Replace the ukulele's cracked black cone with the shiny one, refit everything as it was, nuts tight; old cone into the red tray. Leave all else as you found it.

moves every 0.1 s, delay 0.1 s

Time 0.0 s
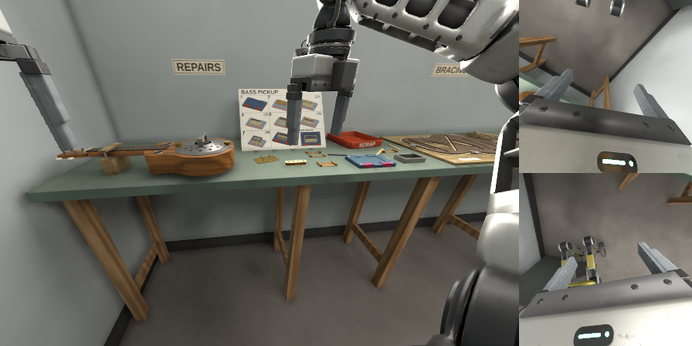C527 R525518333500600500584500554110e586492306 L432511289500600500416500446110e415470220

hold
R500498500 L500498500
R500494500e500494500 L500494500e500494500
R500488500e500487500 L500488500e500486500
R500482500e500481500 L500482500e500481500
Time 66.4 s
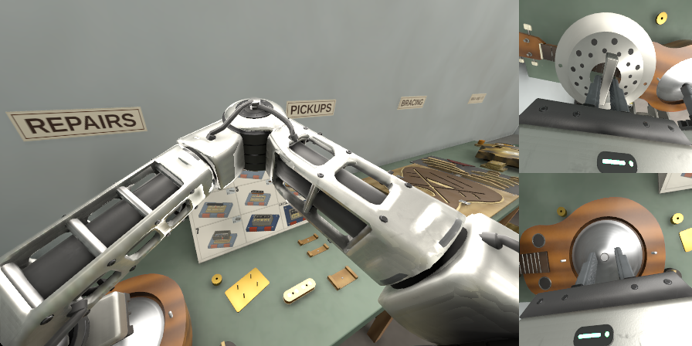C527 R440579281476589540585500552036e497510313 L387565255500600500590500543017e379517183

R541495500489503494500
R550500500486504492508
R553502500485504491500
R554502499485504492507
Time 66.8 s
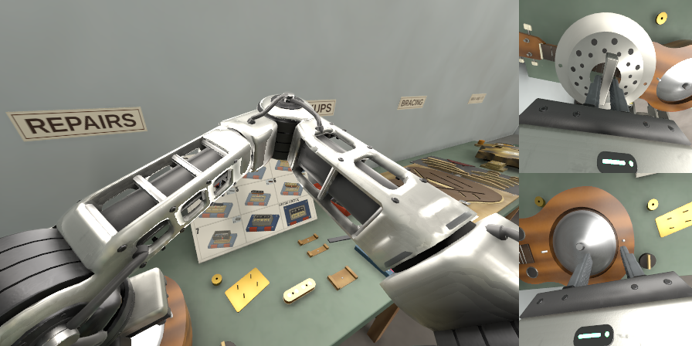C527 R456576281485595526587500549052e510510322 L386565255500600500590500543017e379517183

R554501499485504492500
R547507499487504493504
R533518499490503495500
R519530499494501496500e516518507
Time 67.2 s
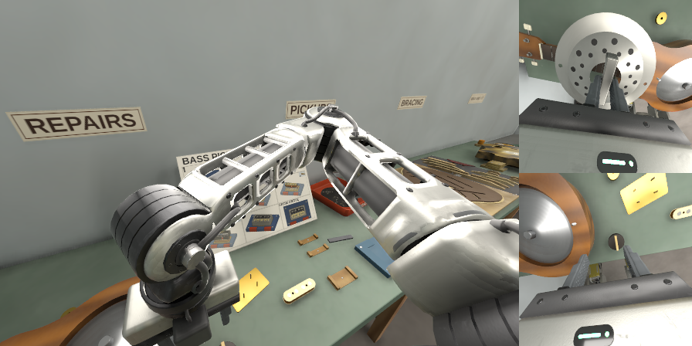C527 R478577281496600506590501544063e529516330 L386565255500600500590500543017e379517183

R508537500
R502535500
R500527500
R500516501
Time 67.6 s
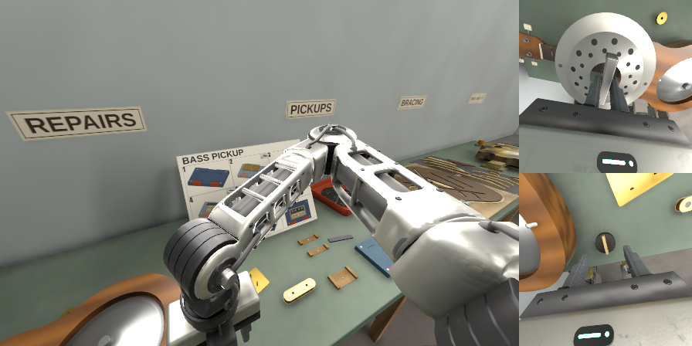C527 R484592281500600500590500543063e533524332 L387565255500600500590500543017e379517183

R500506500
R500501500
hold
hold
R500500500
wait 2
R500505500
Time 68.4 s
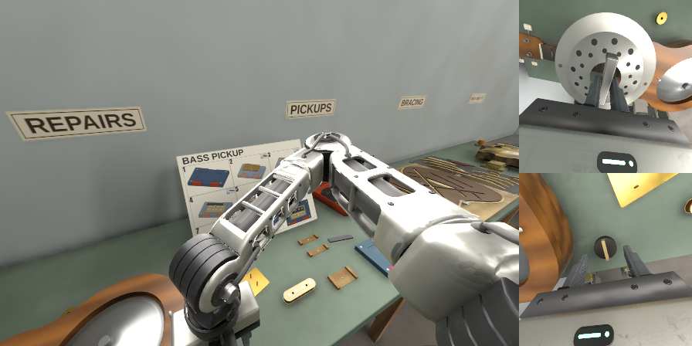C527 R484596281500600500590500543063e532527333 L386565255500600500590500543017e379517183

R500510500
R500513500
R500513500
R500513500
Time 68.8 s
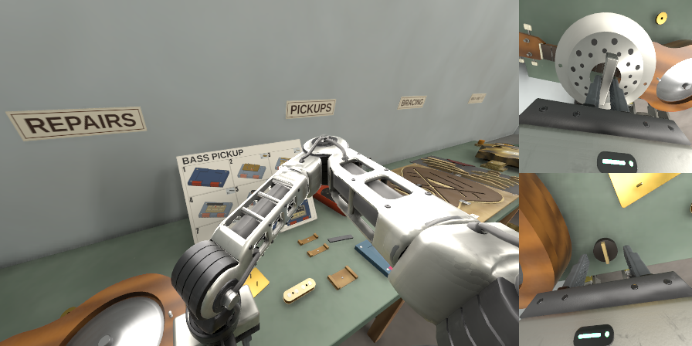C527 R483600281500600500590500543063e532530333 L386565255500600500590500543017e379517183

R500511500
R500507500500501500500
hold
R500500500
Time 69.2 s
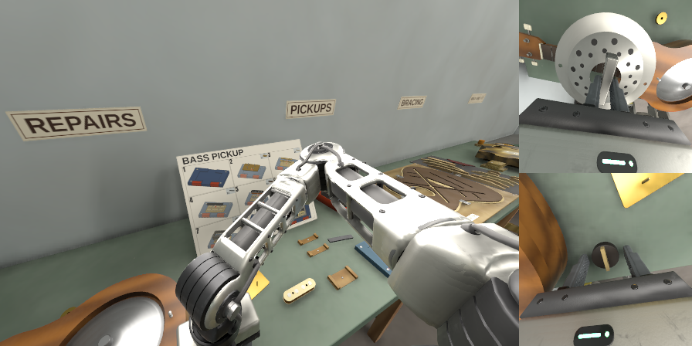C527 R484604281500600500591500542063e531533333 L386565255500600500590500543017e379517183

R500500500500500500460
R500500500500500500460
R500500500500500500460
R500500500500500500490
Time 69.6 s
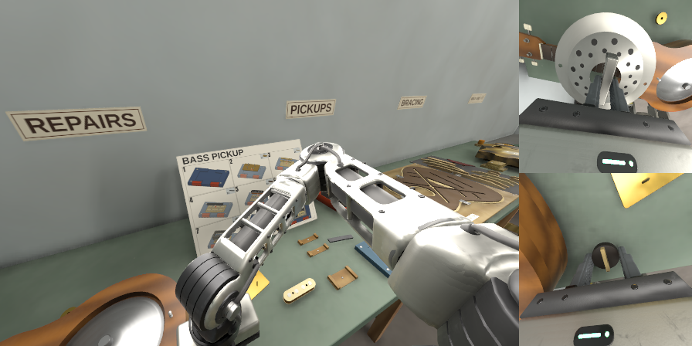C527 R483604281500600500591500542045e531533333 L386565255500600500590500543017e379517183

R500498500500500500490
R500492500500500500490
R500483500
R500469500
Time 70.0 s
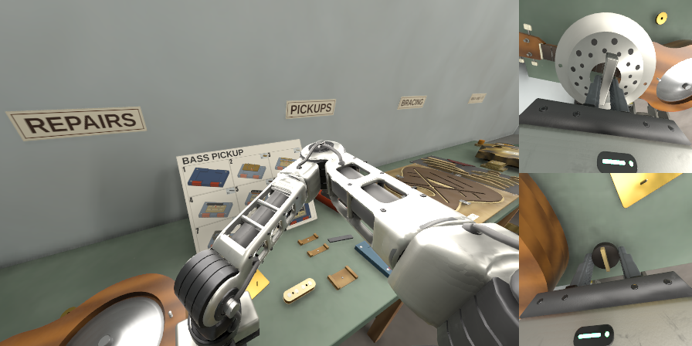C527 R483602281500600500591500542045e531532333 L386565255500600500590500543017e379517183

R500457500
R498453499e505468498
R494455500
R480466500
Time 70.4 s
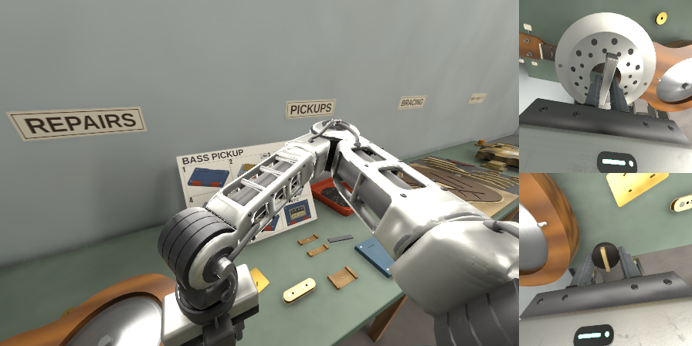C527 R483583281500600501591500542045e533521332 L386565255500600500590500543017e379517183

R465480499
R455492499
R450499499
R449502499
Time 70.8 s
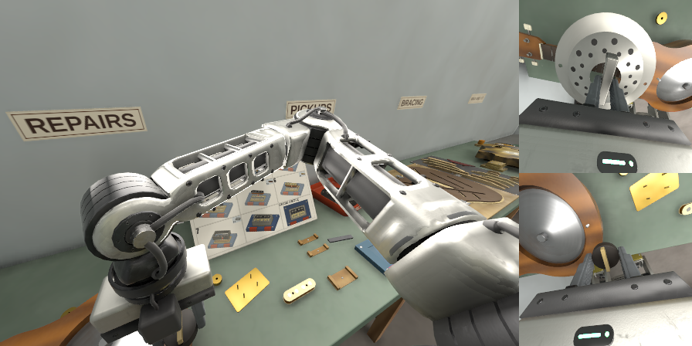C527 R467576281501600500591499542045e523516329 L387565255500600500590500543017e379517183

R449502499
R452502499
R458503500
R472507500
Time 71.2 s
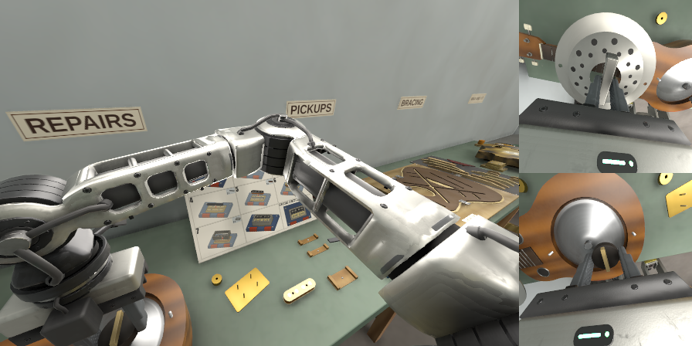C527 R445576280501600500591499542045e506518322 L387565255500600500590500543017e379517183

R486511500
R495508501
R499503501
hold
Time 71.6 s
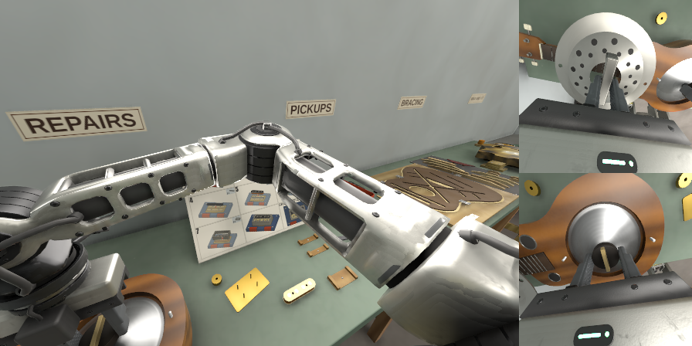C527 R439579280500600500591500542045e500520318 L386565255500600500590500543017e379517183

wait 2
R500501500
R499503500
R499506500
R500508500
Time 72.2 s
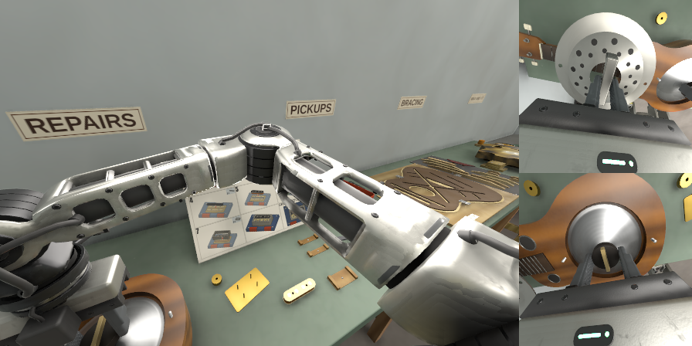C527 R439580280500600500591500542045e500520318 L386565255500600500590500543017e379517183

R500509499
R500509499
R500506500
hold
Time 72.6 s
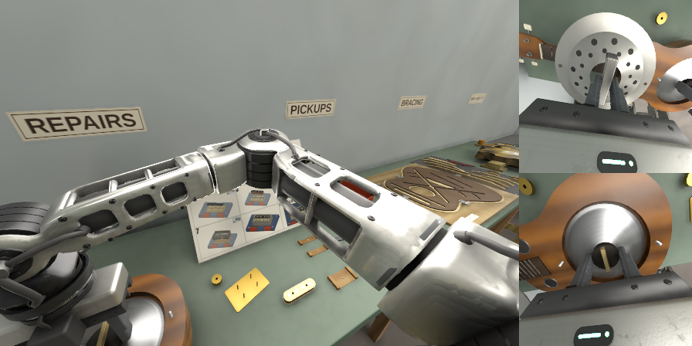C527 R439584280500600500591500542045e500522318 L386565255500600500590500543017e379517183

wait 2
R501501501
hold
R501501501500500500517
hold
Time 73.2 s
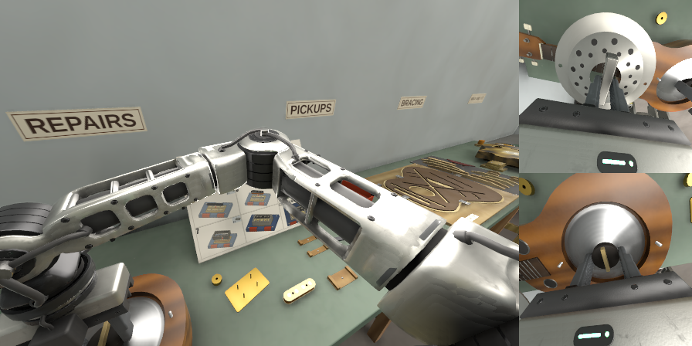C527 R439584280500600500591500542045e500522319 L386565255500600500590500543017e379517183

hold
hold
R500498500
R500492500
R501484500e502488499
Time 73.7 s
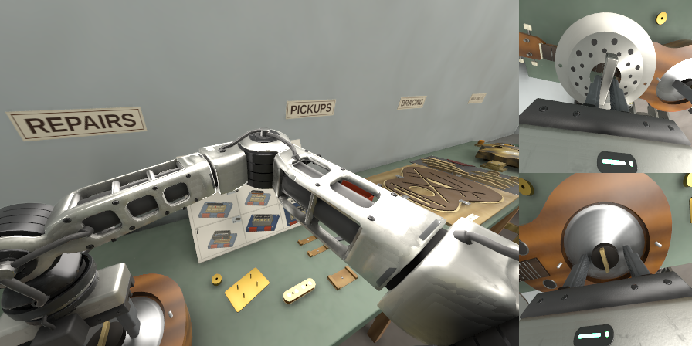C527 R440584280500600500591500542062e500522319 L386565255500600500590500543017e379517183

R502478502500499500500
R506476506500498500495 L501499501
R516485518500497500500 L508499504
R526496529500496500495 L517500508
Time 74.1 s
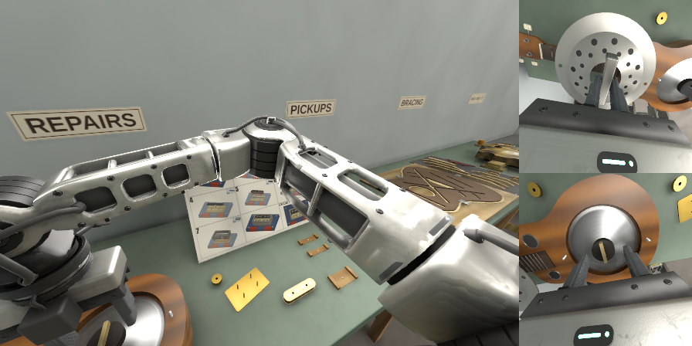C527 R441575282500600500590500543057e502517319 L387565255500600500590500543017e379517184

R532502535499495500500 L528500513
R534503537500495500494 L536499517e500485524
R534503538500495500500 L540499519e502482529
R534503537500494499496 L541499519e503484532
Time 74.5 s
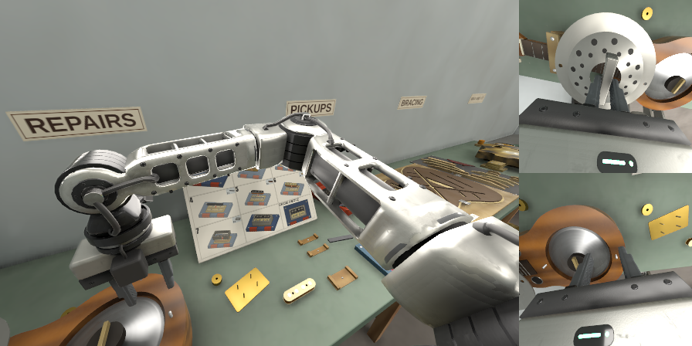C527 R454575296499600500587500550046e519518328 L398566260500600500590500543017e379513191

R534505536500494499500 L540499519e505485533
R531509534500495500500 L540500518500501499500e507485534
R523519525500497500500 L540499519
R513526514500498499500 L540499519
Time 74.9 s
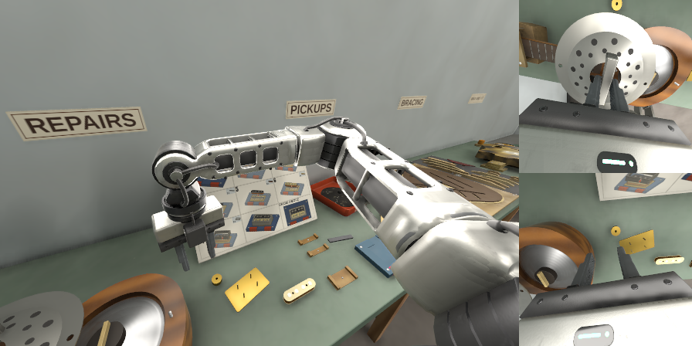C527 R468577312499600500582501557042e538521333 L416565269500600500590500543017e381506206

R505525506 L540500519500500500500
R501519502501500500497 L538501518
R500511500501500501497 L531506515
L522513510
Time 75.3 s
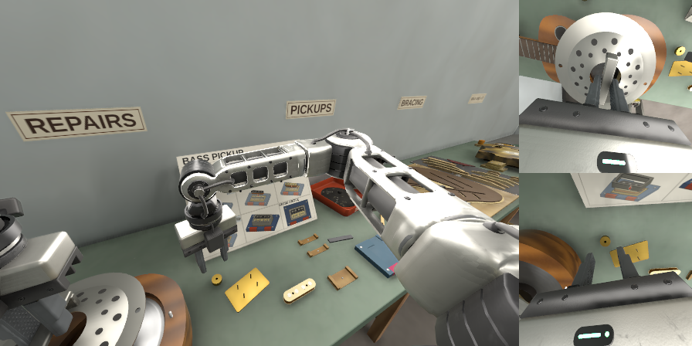C527 R472588316500600500581500558039e541527333 L433566277500600500590500543017e387501223

R500500500 L511518505e506502514
L503519502
L500516500
L500513500
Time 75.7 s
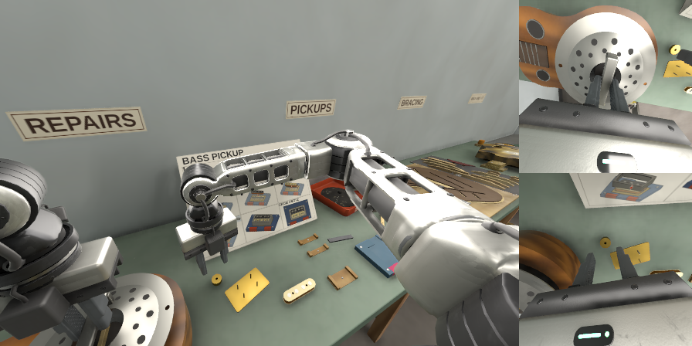C527 R472589316499600500581500558039e542527333 L440573280500600500590500543017e390502230

L500510500
L500508499
L500505499
L500502500
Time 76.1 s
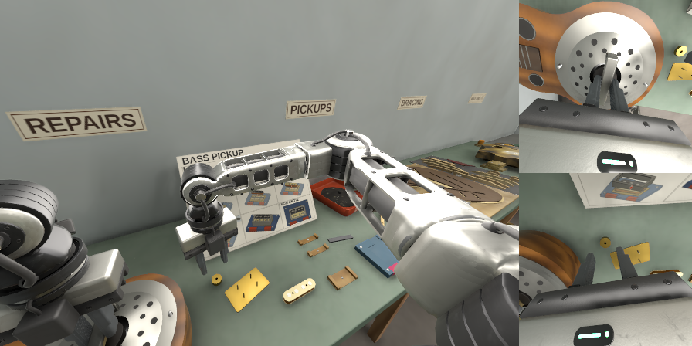C527 R472589316499600500581500558039e542527333 L440578280500600500590500543017e390504231

hold
hold
L499501500500500500523
hold
hold
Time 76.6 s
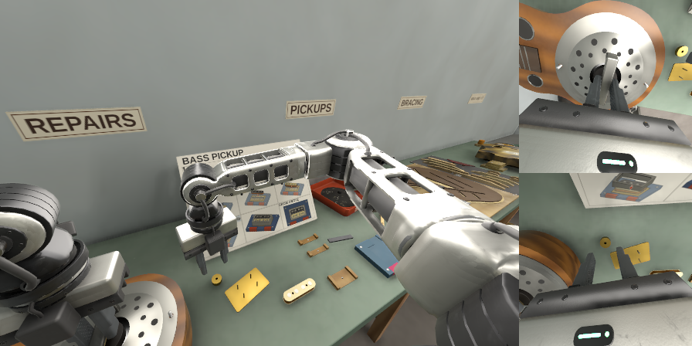C527 R472589316499600500581500558039e542527334 L440578280500600500590500543020e390505232

hold
L501496500
L501488500
L496483502500498500500
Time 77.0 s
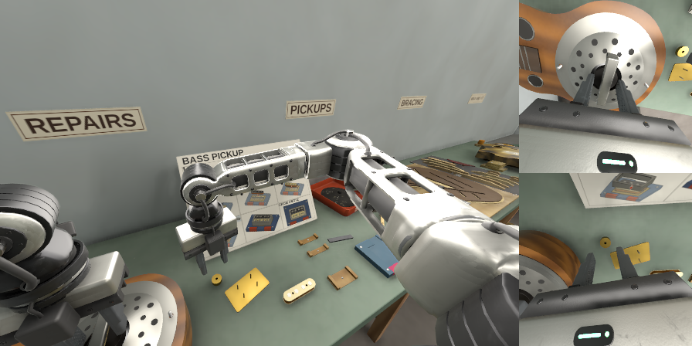C527 R472589316500600500581500558039e542527333 L440578280500600500590500543040e390505231

L489483504500494500500
L478490509500487500500
L466499515500479500500
L457505518500474500500
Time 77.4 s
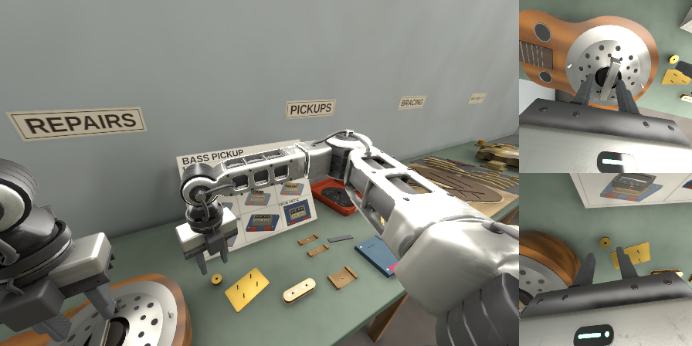C527 R472589316499600500581500558039e542527334 L434572282500600500585500552040e389503228

L454507519500472500500e495505494
R500502500 L454508519500472500500
R500505500 L454507519500472500500
R500508500 L457512518500474500500
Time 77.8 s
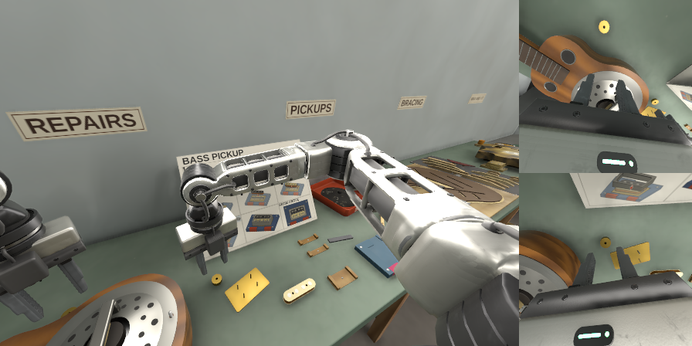C527 R472589316499600501581500558039e542527334 L415574291500600500557500582040e386506226

R500510500 L463521516500478501500
R500510500 L475531511500484501500
R500509500 L488540505500492501500
R500509500 L497539502
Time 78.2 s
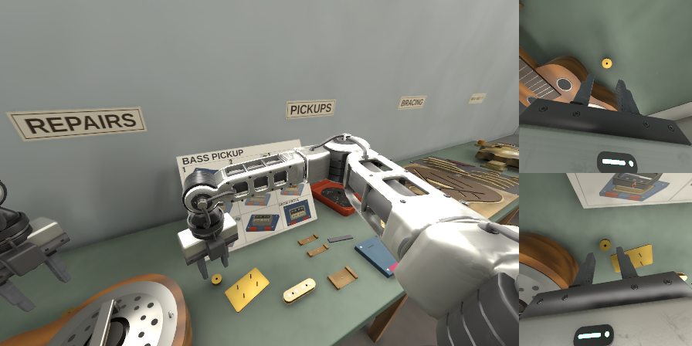C527 R472593316500600500581500558039e541529334 L399583297501600499527500596040e385512228

R500509500 L500529500
R500507500 L500516500
L500506500501500500500
hold
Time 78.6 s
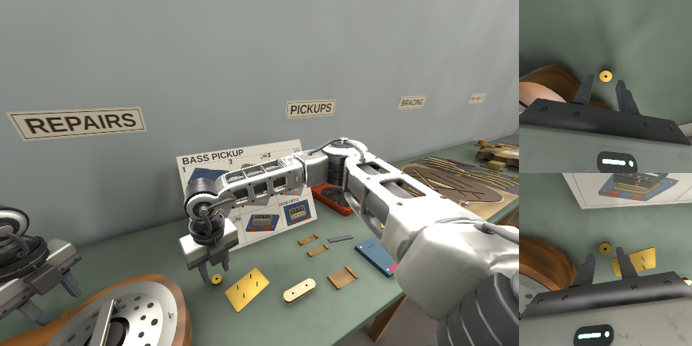C527 R472597316500600500581500558039e541531334 L398596297500600499525501597040e385518231

hold
hold
hold
R500506500500500500497 L501506500500500500497
R500512501500500500495 L501512500
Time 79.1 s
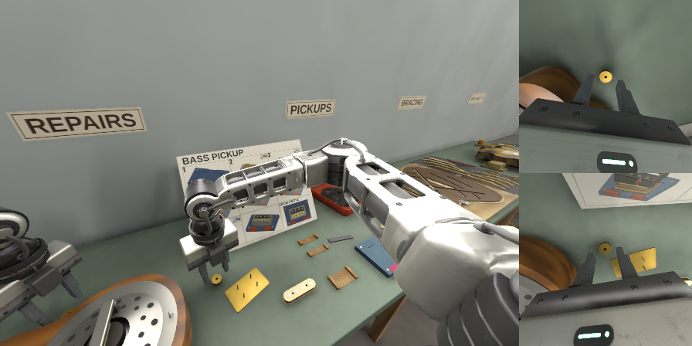C527 R472597316500600500581500558039e541531334 L398597297500600500525500597040e385518231

R500514501 L500515500500500500496e502503506
R499513501 L500513500e501503503
R499509500 L500508501
R500504500500500500466 L500504500500500500466
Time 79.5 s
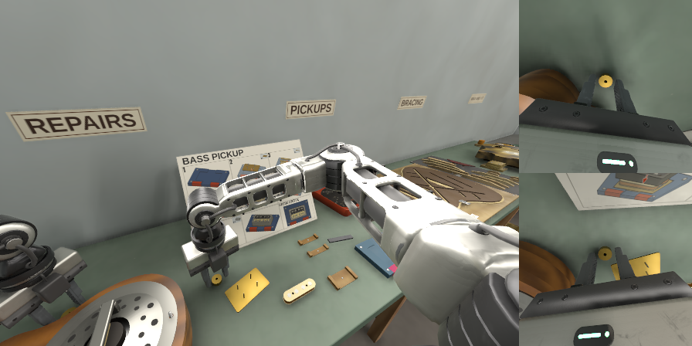C527 R472602316500600500581500558034e541534334 L398602298500600500525500597033e385519232

hold
hold
hold
R500499500 L500499500
R500493500 L500492500
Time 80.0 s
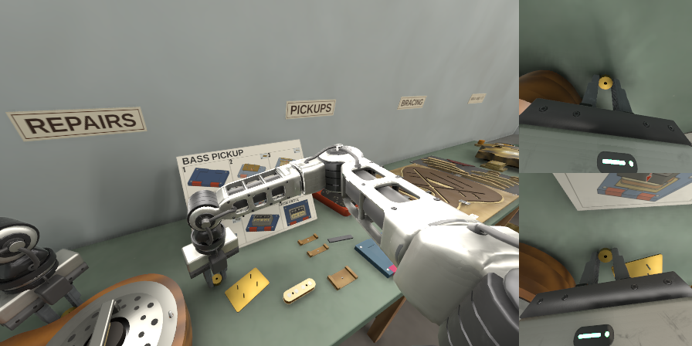C527 R472603316500600500581500558024e540534334 L398603298500600500525500597023e385520232

R500484500e500489500 L500483500e500496499
R500472500e501483500 L500469500e501485495
R500461500 L500457500
R499455498500499499500 L502452497500497500500
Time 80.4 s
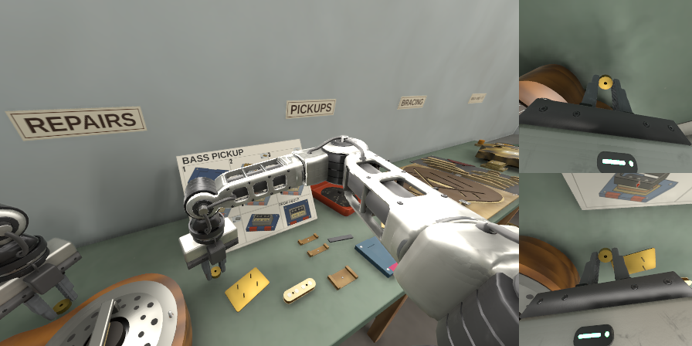C527 R472594316499600501581500558024e541530334 L398593298500600500525500597023e385516231

R498457494500497499500 L506456492499493500500
R493467484500492500500 L515469482500482500500
R487479472500487500500 L524484470500470500500
R483490463500483500500 L529494463500464499500
